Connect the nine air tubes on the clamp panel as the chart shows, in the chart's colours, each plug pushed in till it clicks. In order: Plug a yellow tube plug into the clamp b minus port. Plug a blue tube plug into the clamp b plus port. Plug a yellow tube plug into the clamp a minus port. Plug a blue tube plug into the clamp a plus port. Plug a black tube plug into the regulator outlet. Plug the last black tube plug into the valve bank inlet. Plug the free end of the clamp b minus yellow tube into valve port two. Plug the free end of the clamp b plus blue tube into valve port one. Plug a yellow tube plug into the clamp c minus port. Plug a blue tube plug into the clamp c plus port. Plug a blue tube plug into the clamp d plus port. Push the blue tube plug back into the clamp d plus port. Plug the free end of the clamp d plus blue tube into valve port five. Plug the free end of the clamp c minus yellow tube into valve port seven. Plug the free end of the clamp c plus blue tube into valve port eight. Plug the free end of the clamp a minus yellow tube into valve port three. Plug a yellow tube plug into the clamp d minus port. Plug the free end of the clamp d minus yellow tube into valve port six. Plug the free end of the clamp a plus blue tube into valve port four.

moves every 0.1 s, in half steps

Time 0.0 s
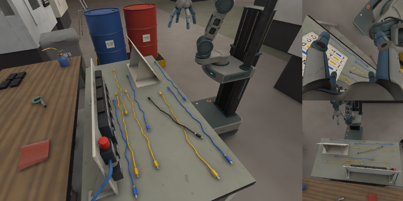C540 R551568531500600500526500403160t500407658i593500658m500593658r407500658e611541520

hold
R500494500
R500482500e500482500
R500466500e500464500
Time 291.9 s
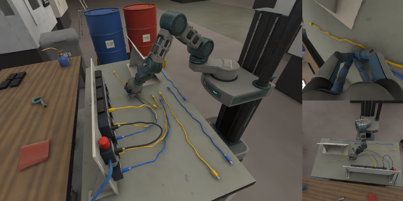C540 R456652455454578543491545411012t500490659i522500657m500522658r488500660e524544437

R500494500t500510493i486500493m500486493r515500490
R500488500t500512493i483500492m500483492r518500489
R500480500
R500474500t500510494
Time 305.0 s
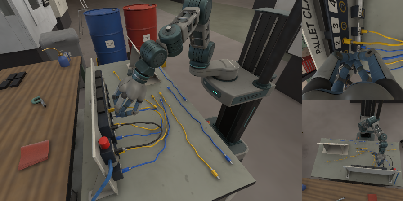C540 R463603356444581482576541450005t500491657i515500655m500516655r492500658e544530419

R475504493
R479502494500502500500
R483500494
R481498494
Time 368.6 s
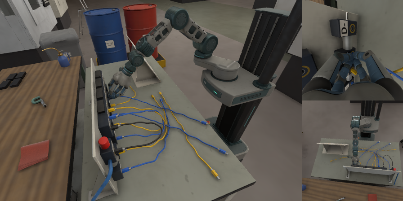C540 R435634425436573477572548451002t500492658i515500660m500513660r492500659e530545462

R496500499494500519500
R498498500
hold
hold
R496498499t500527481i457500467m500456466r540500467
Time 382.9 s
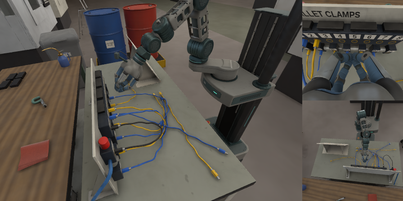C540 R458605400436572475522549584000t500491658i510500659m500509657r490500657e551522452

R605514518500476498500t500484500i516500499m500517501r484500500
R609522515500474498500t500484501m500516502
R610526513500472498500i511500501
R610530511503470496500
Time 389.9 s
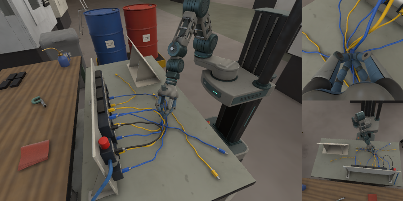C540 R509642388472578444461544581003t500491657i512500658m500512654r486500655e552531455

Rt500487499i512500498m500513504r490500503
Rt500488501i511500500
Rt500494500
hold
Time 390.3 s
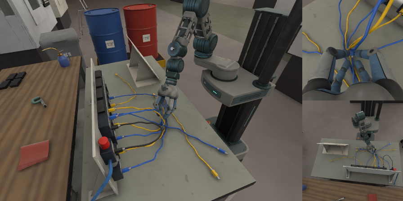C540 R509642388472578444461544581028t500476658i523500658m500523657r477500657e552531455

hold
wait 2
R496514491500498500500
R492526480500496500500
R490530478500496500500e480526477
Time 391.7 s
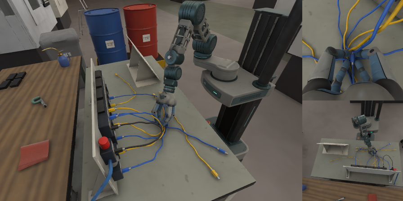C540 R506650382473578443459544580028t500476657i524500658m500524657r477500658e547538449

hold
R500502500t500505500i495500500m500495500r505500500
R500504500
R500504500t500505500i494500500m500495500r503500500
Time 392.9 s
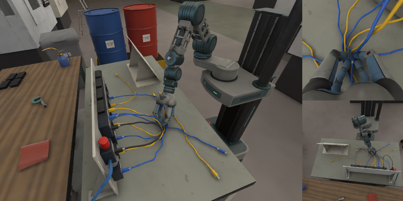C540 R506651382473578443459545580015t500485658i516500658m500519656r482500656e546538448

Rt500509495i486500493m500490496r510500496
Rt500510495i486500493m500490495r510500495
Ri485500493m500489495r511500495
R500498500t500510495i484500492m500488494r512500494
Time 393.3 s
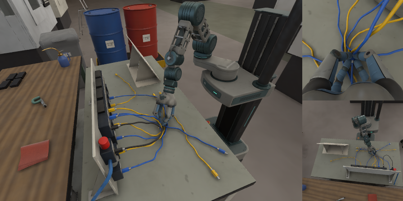C540 R506651382474578443459545580012t500486658i514500658m500518656r483500656e546538448

R500496500i485500492m500489495r511500495
R502492502t500508496i488500494m500491496r508500496
R503488505
R506482509
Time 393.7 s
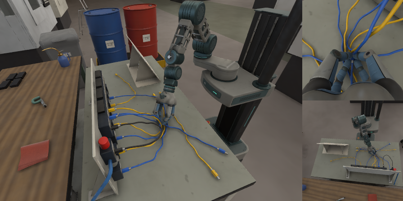C540 R507649383473578443459545580012t500486658i514500658m500518656r483500656e547537449

R505480513
R504486509
hold
Rr509500496
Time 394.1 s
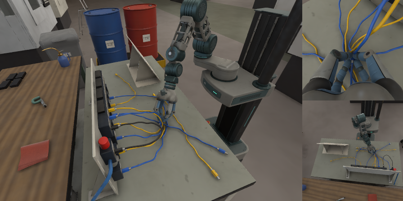C540 R508646384473578443459544580012t500486657i513500658m500518656r483500656e549535452

hold
hold
R505488515
R510476529
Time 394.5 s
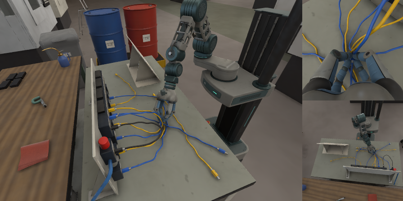C540 R508646385474578443459544580012t500487657i512500657m500517656r483500657e550534453

R505474534500508500500
R497482526500516500500
R488490520500520500500
R484494517500522500500t500508496i488500494m500490495r510500495
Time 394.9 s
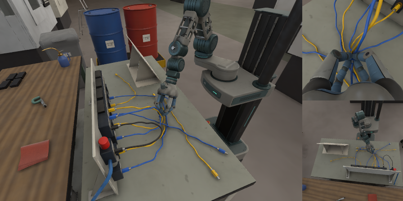C540 R507642391468578446467545583011t500488657i512500657m500517656r482500657e554531457

R481494514500524500500i489500494
R481494512500524500500t500505498i491500496m500492497r509500496
R483494515502522500500t500506497i490500494m500491496r510500495
R480494516502522502500t500507496i488500493m500489495r512500494
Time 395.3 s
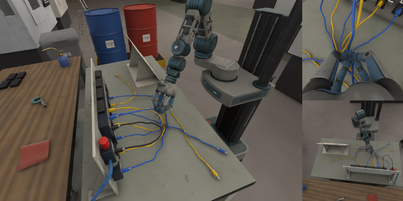C540 R503641395460578452481545588008t500489656i510500657m500516656r483500657e556530456

R478494516500522502500t500506497i490500494m500491495r511500495
R474496515500522500500i491500495m500492496r510500495
R470498514500522500500t500505498r509500496
R468498514502520500500
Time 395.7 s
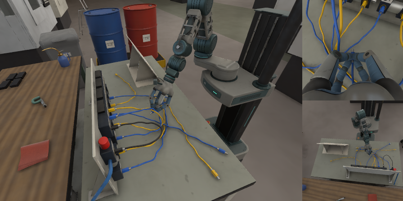C540 R498640398453578459495545589008t500490656i510500656m500516656r483500657e556530455

R468498514502520500500
R466498515500520500500
R466498515500518500500
R471498512500516500500
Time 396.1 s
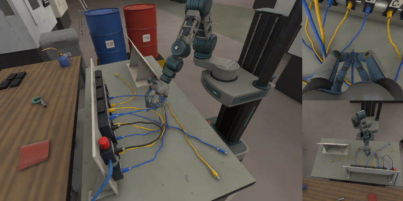C540 R491639401448578466508544589008t500490656i510500656m500516656r482500657e555531454

R484498507500510502500
R495500503
R500500500
hold
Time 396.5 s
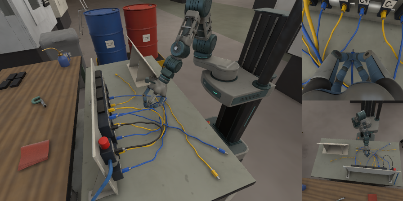C540 R488639402446578468512545589008t500490656i510500656m500516656r482500657e554531453

hold
hold
Rt500507496i488500494m500489495r512500494
Rt500513493i480500488m500481490r521500489
Rt500516490i475500483m500476485r526500484
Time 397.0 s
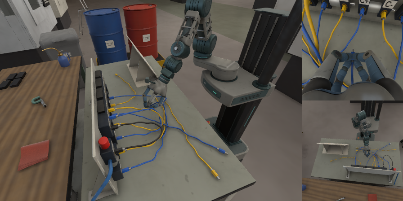C540 R488639402445578468512545589006t500490656i510500656m500516656r483500656e554531453

Ri475500483m500476485
hold
hold
R500476500
R498450500
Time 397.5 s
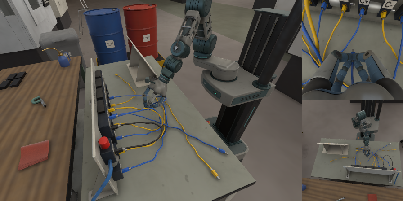C540 R488638402445577468511545589006t500491656i510500656m500515656r484500656e555530454

R495430503500502500500t500516490i473500482m500475484r527500483
R487424503500504500500t500515491i475500483m500476485r525500484
R467424503500508502500t500516490i474500482m500475484r527500483
R444428503499512504500t500519488i470500478m500471481r530500480
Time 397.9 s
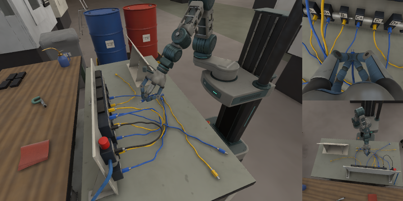C540 R485622403444577469514545588005t500491656i509500656m500515656r484500656e560525461

R429436499497514504500t500518489i472500480m500473482r529500481
R419442495497514505500t500515491i475500483m500477485r525500484
R416450493499514506500
R415452488499514506500t500516490i474500482m500475484r527500483
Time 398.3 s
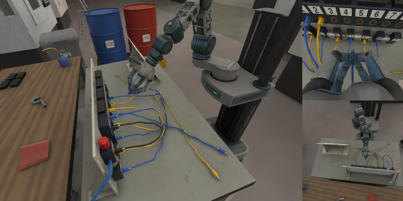C540 R469610402439575474521547586005t500491656i509500656m500515656r484500656e556525459

R415456486499512506500t500515491i475500483m500476485r525500484e464518476
R421462487499510506500
R446482493t500516490i474500482m500475484r527500483
R471502492498504502500t500519488i470500478m500471481r530500480
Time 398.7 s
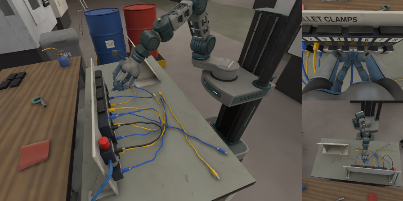C540 R453603400435573478526548584005t500491656i509500656m500515656r484500656e549529454

R487510495t500521486i467500475m500468478r533500477
R492506500500502502500t500516490i474500482m500475484r527500483
R496504499t500515491i475500483m500477485r525500484
R498502498
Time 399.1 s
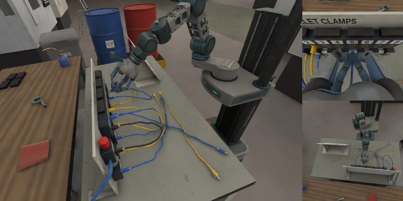C540 R451604400434572479527549583005t500491656i509500656m500515656r484500656e547530453

hold
hold
hold
R498504500499500506500
R496506501496500509500
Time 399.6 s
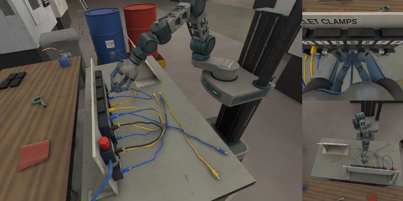C540 R450604399433571478526550583005t500491656i509500656m500515656r484500656e547530453

R496506501496500511500
R496504501496500511500
R492504498498500510500
R486504497499500506500
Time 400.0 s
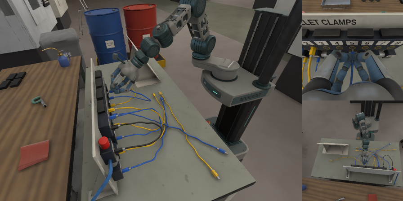C540 R449605399428565477522554582005t500491656i509500656m500515656r484500656e547531453

R483502494
R483500494
R483498494500500502500t500517489i472500480m500473482r528500481
Rt500520487i469500476m500470479r532500478
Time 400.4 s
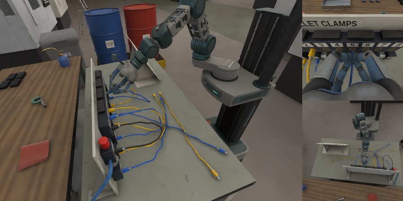C540 R448606399428565476522554582005t500491656i509500656m500515655r484500656e546531452

Rt500522485i466500473m500467476r535500475
hold
hold
hold
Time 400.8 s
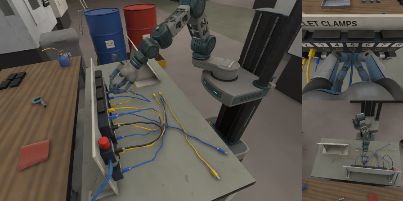C540 R448606399428565477522554582004t500491655i509500656m500515655r484500656e546531452

R486500497
R484500497
R482500496
hold
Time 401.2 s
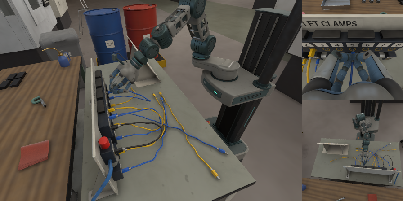C540 R448605398428565477522553582004t500491655i509500656m500515655r484500656e546531452

R480500496
hold
hold
R492500500
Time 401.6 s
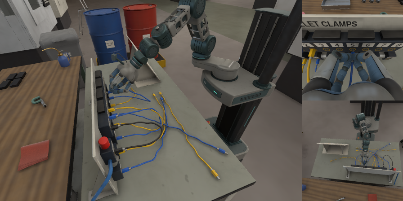C540 R448605398428565477522553582004t500491655i509500656m500515655r484500656e546531452

R501502504
R502506502r534500475
R498506500
R493506496t500517489i472500480m500474483r528500482
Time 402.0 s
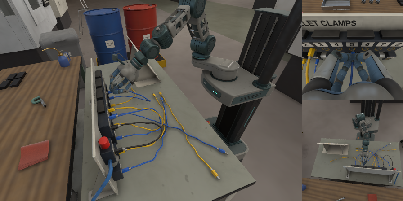C540 R448606399427564476521554581004t500491655i509500656m500515655r484500656e546531452

R487502495t500516490i474500481m500475484r526500483
R484502497t500518488i471500478m500472481r530500480
Rt500520486i468500475m500469478r533500477
Rt500522485i466500473m500467476r534500475
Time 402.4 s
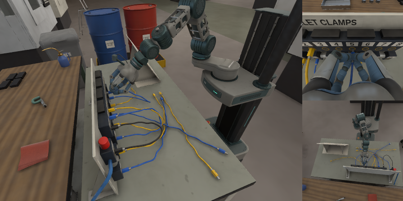C540 R448606399428565476521554582004t500491655i509500656m500515655r484500656e546531452

hold
hold
R496500499
R504498501
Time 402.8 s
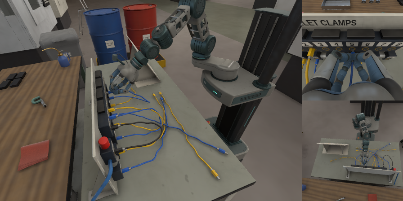C540 R448606399427564476521554581004t500492655i509500656m500515655r484500656e546531452

R502496500r534500475
R498492500t500519487i469500476m500470479r531500478
R490492498t500514492i476500484m500477486r525500485
R487496495
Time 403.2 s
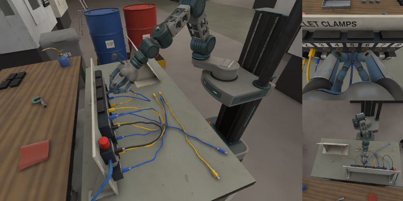C540 R448605399428565476521554582005t500491655i509500656m500515655r484500656e546531452

R486496497t500517489i472500480m500473483r528500481
Rt500520487i469500476m500470479r532500478
Rt500522485i466500473m500467476r534500475
hold
Rr534500475
R492500500
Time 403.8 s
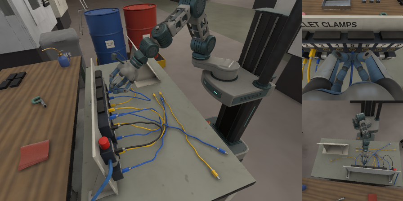C540 R448605399428565476522554582004t500492655i509500656m500515655r484500656e546531452

R502500502
R503502505
R499504506
R493504503t500517489i472500480m500474483r528500482
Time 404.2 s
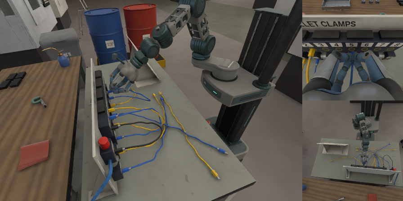C540 R448605399427564476521554581004t500492655i509500656m500515655r484500656e547531453

R486502499t500514491i476500483m500477486r524500485
R484500497t500516490i474500481m500475484r526500483
Rt500518488i471500478m500472481r530500480
Rt500520486i468500475m500469478r533500477
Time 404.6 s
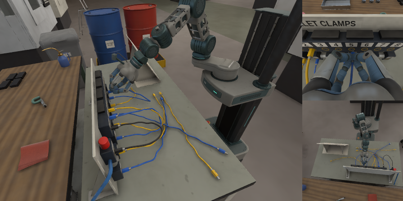C540 R448606399428565476521554582004t500492655i509500656m500515655r484500656e546531452

Rt500521485i466500473m500467476r534500475
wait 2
R496500501
R504500501
R505502497
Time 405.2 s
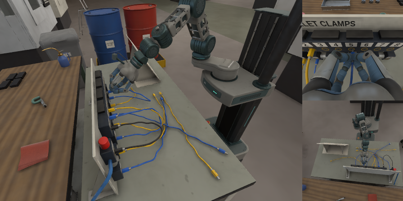C540 R448606399427564476521554581004t500492655i509500656m500515655r484500656e547531453

R500500490t500519487i469500476m500470479r531500478
R492500488t500514492i476500484m500477486r524500485
R488500491
R487500495t500517490i472500480m500473483r528500482
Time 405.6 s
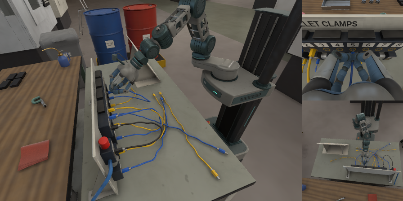C540 R448605398427565477522554582005t500491655i509500656m500515655r484500656e546531452

R487502495t500519487i469500476m500470479r531500478
Rt500522485i466500473m500467476r534500475
hold
hold
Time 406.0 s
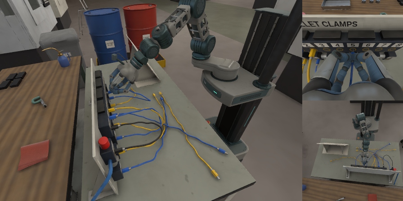C540 R448605398427565477522554582004t500492655i509500656m500515655r484500656e546531451

hold
R484498497
R480494498
R474494497500500500500
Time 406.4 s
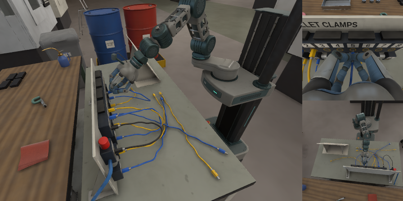C540 R448605398428565477522553582004t500492655i509500656m500515655r484500656e546531452

R470496496500500500500
R472500496497500504500t500520486i468500474m500469478r533500477
R472504496496500509500t500517489i472500480m500474483r528500482
Rt500513492i477500484m500479488r523500486
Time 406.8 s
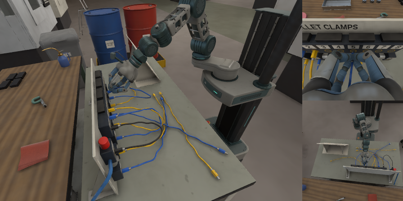C540 R448604398428565476521554582004t500491655i509500656m500514654r484500656e546531452

R472508498t500510494i482500489m500485492r518500490
R474510499500500502500t500506497i488500493m500490496r512500494
Rt500503499i494500497m500496499r506500498
R480508500500502502500t500502499i495500497r505500498
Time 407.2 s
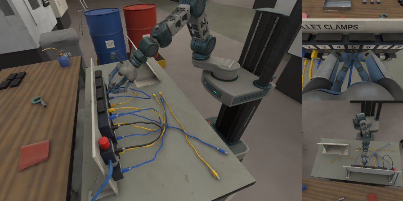C540 R448604398428565476521554582006t500490656i510500656m500515654r483500656e546531452

R485508503m500496500r506500498
Rt500503499
hold
hold
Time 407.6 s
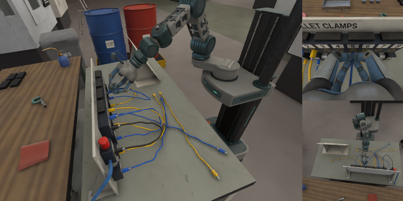C540 R448604398428565476522554581007t500490656i511500657m500516655r482500656e546531452

R484502499500500502500
hold
hold
hold
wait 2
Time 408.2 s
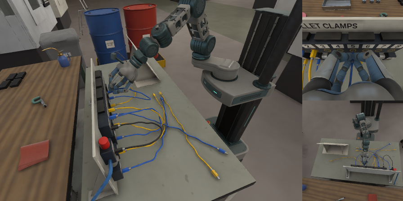C540 R448604398428565476522554582007t500490656i511500657m500516655r482500656e546531452

hold
R482502500
R476502499500500500500
R472500498
R474500497499502504500m500495498
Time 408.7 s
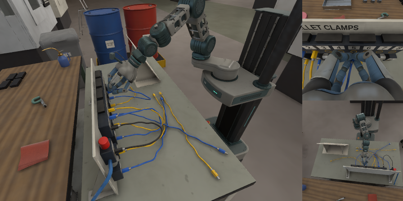C540 R447604397429566476521553582008t500490656i511500657m500517657r479500657e545531451

R480502500498502508500
R483504505t500504498i492500496m500493497r512500496
R491508502t500505497i491500495m500491496r514500494
R498504502500500500500i490500494m500490495r515500493
